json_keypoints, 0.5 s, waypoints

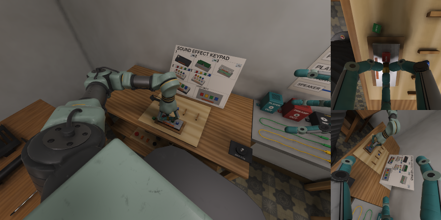R 479 -107 341, 6 87 -49, 90 16 40, 142, tips 0 -82 147, 71 41 147, -71 41 147. L 402 268 46, 0 0 -100, 78 63 0, 15, tips 0 16 133, 13 -7 133, -14 -7 133. Base. Camera 87 47 570, 51 39 -76, 60 -80 0
{"right": {"points": [471.2, -211.0, 399.8, 405.4, -119.7, 308.8, 552.0, -93.9, 372.8], "thumb": [0.0, -81.8, 146.7], "index": [70.7, 40.8, 146.7], "middle": [-70.7, 40.8, 146.7]}, "left": {"points": [401.6, 268.1, 166.1, 415.8, 279.2, 46.1, 388.3, 256.8, 46.0], "thumb": [0.0, 16.1, 132.5], "index": [13.4, -7.2, 133.1], "middle": [-13.9, -7.5, 133.3]}, "base": [0.0, 0.0, 0.000]}

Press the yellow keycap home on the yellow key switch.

{"right": {"points": [471.1, -211.2, 399.9, 405.3, -119.9, 308.8, 551.9, -94.1, 372.9]}, "left": {"points": [401.2, 268.2, 164.4, 418.1, 281.4, 44.5, 385.4, 254.8, 44.3], "thumb": [0.0, 20.4, 132.4], "index": [16.7, -9.0, 133.0], "middle": [-17.2, -9.4, 133.1]}, "base": [0.1, -0.1, 0.000]}
